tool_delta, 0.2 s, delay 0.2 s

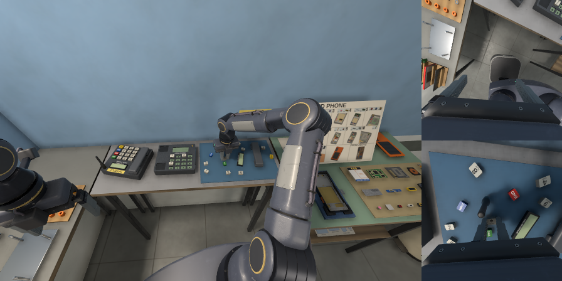R 71 679 538, 0 100 0, 97 0 26, 19. L -333 414 143, 0 100 0, 93 0 35, 110. Base. Camera 703, 0 72 69, 100 0 0

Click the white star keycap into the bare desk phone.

R500499492500500500481 L500500500500500500500 B500500500
